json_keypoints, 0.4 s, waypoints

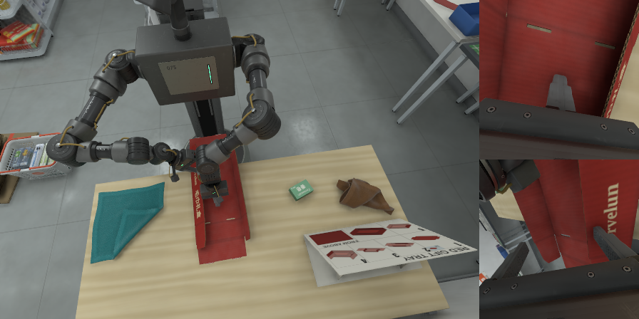R 417 -13 95, 0 70 -71, 0 -71 -70, 110. L 576 25 17, 32 0 -95, 1 -100 0, 0. Base. Camera 874 98 995, -45 5 -89, 15 99 -2
{"right": {"points": [416.9, -97.3, 180.1, 416.6, 33.2, 140.1, 416.7, -59.5, 49.0]}, "left": {"points": [537.0, 24.0, 130.9, 575.6, 14.5, 17.2, 575.4, 34.5, 17.2]}, "base": [0.0, 0.0, 0.000]}

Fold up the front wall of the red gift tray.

{"right": {"points": [418.4, -91.3, 174.2, 418.2, 39.4, 135.3, 418.3, -52.1, 43.5]}, "left": {"points": [537.2, 24.0, 121.3, 574.4, 14.3, 7.2, 574.2, 34.5, 7.2]}, "base": [-0.1, 0.0, 0.000]}
